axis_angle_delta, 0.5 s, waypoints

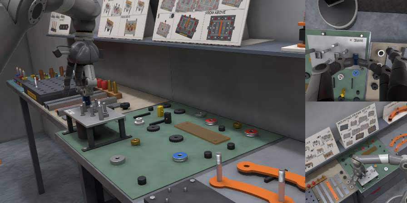R 583 104 125, -15 5 -99, 36 93 -1, 6, tips 0 -17 158, 30 94 176, 0 12 160, -30 96 176. Base. Camera -133 -751 388, 76 60 -27, 60 -80 -9

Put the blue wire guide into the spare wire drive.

position: 0.0 0.0 -0.8; rotation: -0.13 -0.88 -0.46 0.1; gripper: 0.0; thumb: 0.0 0.5 -0.2; index: 0.0 0.0 0.0; middle: 0.0 -0.7 -0.3; ring: 0.0 0.0 0.0
base: 0.0 0.0 0.0
